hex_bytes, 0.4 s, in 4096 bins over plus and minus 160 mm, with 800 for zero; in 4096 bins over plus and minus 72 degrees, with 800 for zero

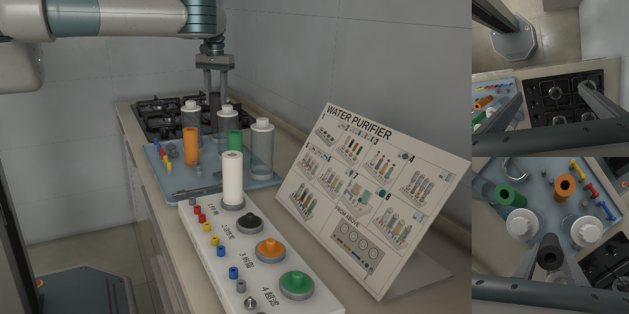R -72 348 1267, 1 100 0, -88 1 47, 47. L -472 81 1530, 0 100 0, -38 0 93, 128. Base. Camera 532, 0 40 91, 100 1 0

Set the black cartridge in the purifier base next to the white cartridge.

9117223A17F580682BAC8800800800800800800000800800800
